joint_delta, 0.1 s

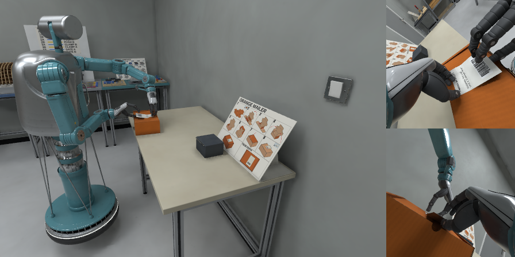R joints 11 7 -65 102 89 71 -89, 438 -5 902, 88 -4 -47, 46 -11 88, 22, tips 15 25 124, 21 62 125, 4 62 126. L joints 91 15 -100 70 104 -51 -34, 538 5 887, -1 13 -99, -14 98 13, 25, tips 15 -27 125, 21 -68 125, 4 -66 126. Torso joints 299. Base. Camera 342 -1381 1366, 31 87 -40, 94 -33 1

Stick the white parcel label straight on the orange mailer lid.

R476527496553496504480498t500501500i500500500m500500500 L498498497496497500500502t500500500i500496501m501499500 B500500500
